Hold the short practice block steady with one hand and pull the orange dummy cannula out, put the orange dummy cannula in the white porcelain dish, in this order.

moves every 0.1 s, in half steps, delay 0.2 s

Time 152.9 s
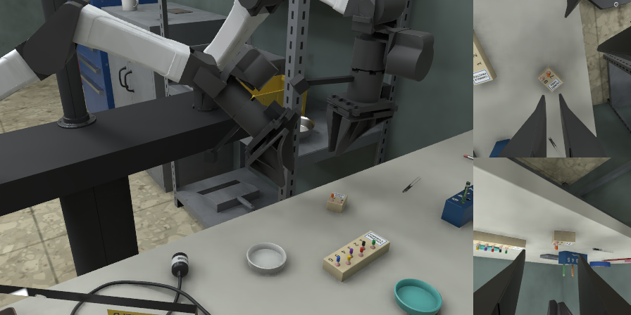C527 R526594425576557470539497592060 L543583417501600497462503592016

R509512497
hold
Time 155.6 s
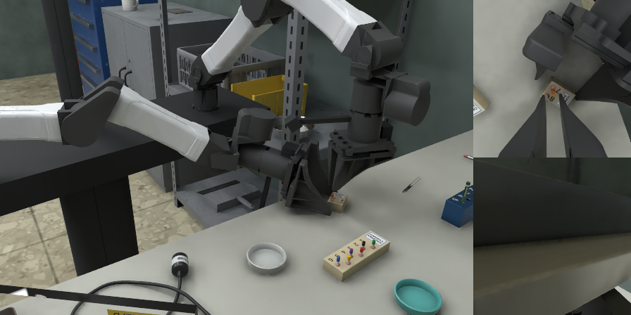C527 R546605422591510459541497591060 L543600416503600497483503598016

R498500501 L501512496
R494518500499500509500 L501512496499500498500
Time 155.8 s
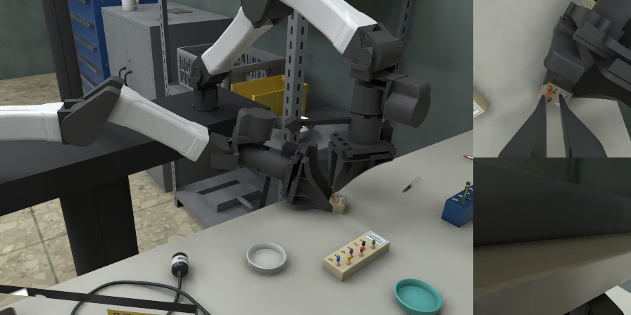C527 R546605422591510459541497591039 L543600416503600497483503598016

R487540498497500516492 L501512497
R480558498496500525500
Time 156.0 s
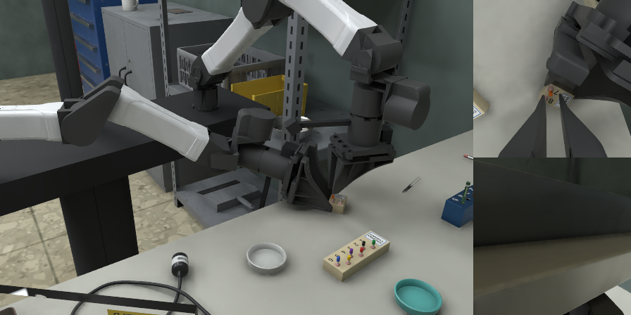C527 R545605422591511459541497591039 L543601415504600497483504598016

R475572496494500530500 L499506498
R473574495494500530500 L500504500500500500500
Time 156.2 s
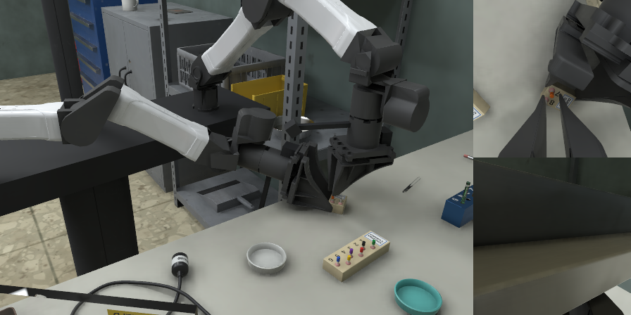C527 R545606422591512460541498591039 L544602415504600497483504598016

L500504500
hold
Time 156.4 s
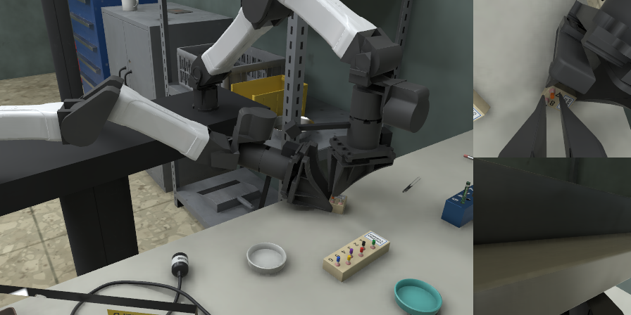C527 R545606422591512459541498591039 L544602415504600496483504598016

hold
L502510499
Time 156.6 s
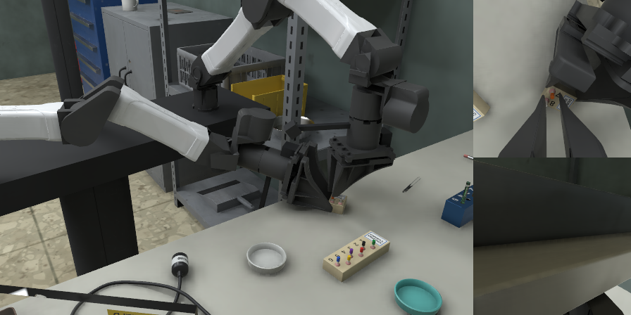C527 R545606422591511459541498591039 L543602415504600496483504598016

L503516501
L503518501
L500514500
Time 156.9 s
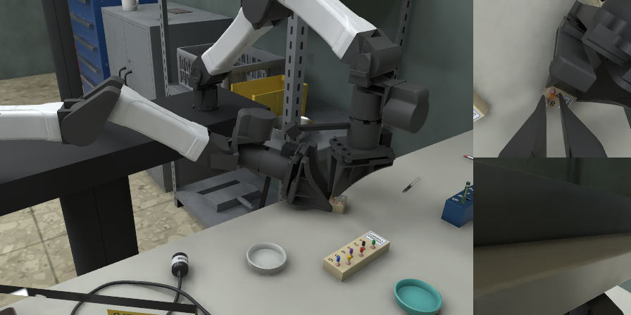C527 R545606422591511459541498591039 L544603415504600496483504598016

hold
hold
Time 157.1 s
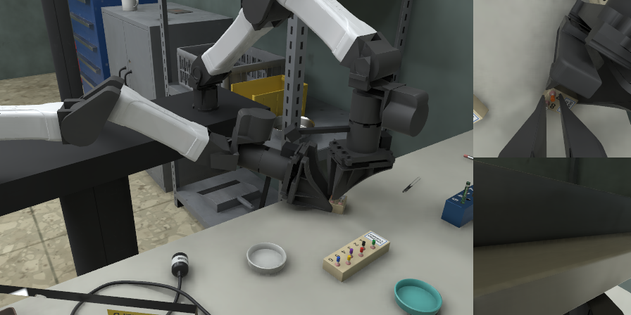C527 R545606422591511459541498591039 L544604415504600496483504598016

hold
L500504500500502500490
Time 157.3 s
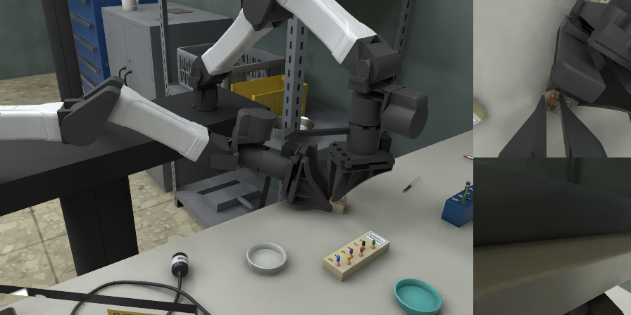C527 R545606422591511459541498591039 L544605415504600496483504598016

hold
hold
hold
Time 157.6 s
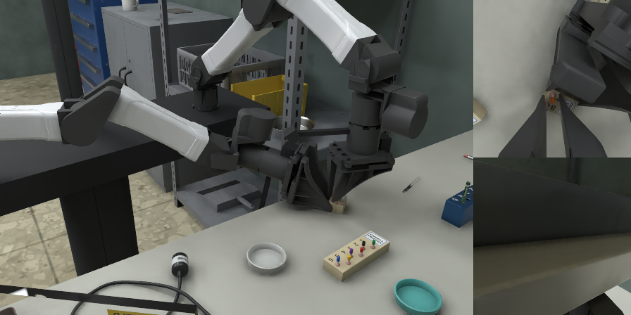C527 R545606422591511459541498591039 L544605415504600496483504598011

hold
L502504499499500498497
hold
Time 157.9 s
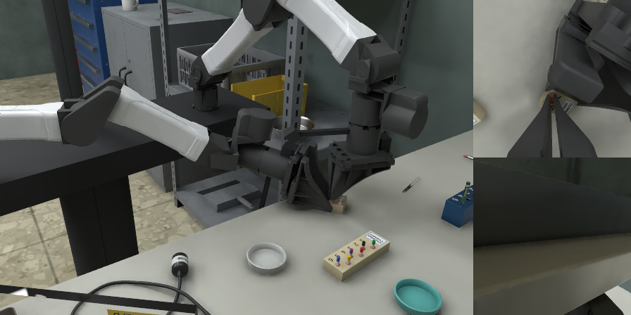C527 R545606422591511459541498591039 L544605415504600497483504599004

hold
L500500500500500500506
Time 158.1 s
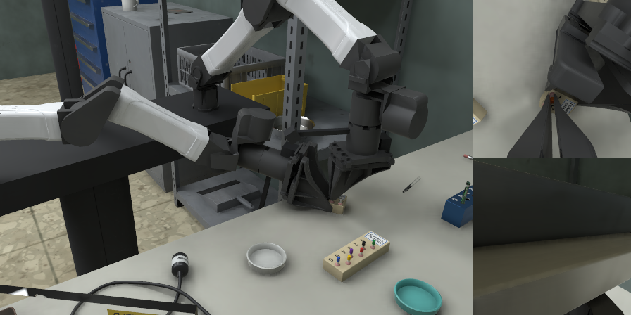C527 R545606422591511459541498591039 L544605415504600496483504599004

L500496500
L501490502
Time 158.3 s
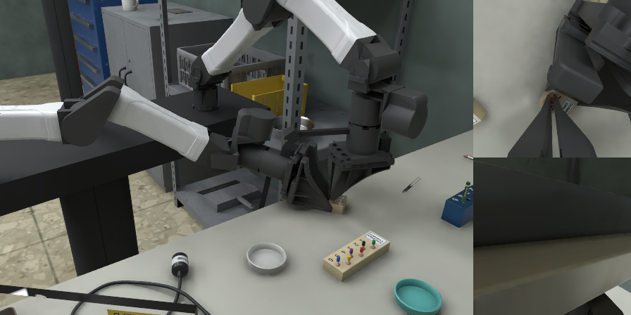C527 R545606422591511459541498591039 L544605415504600496483504599004

L501486502
L500480500
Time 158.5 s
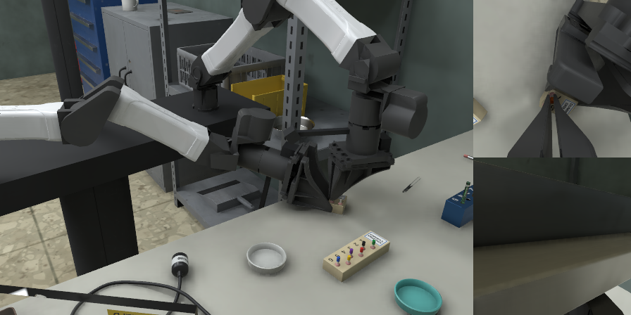C527 R545606422591511459541498591039 L544605415504600496483504599004

R475568496 L502476499
R480552497495500523500 L500472500
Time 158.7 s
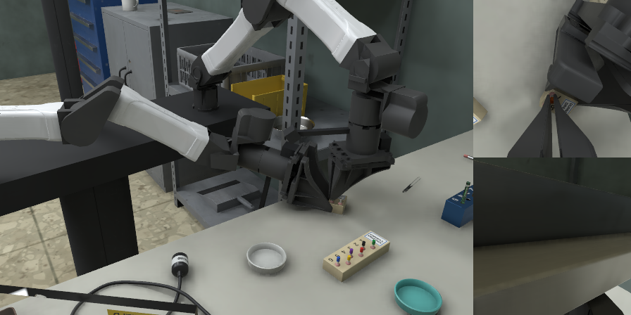C527 R545606422591511459541498591039 L544604415504600496483504599004

R487534498497500516500 L500474500
R493518498497500510500 L500478500
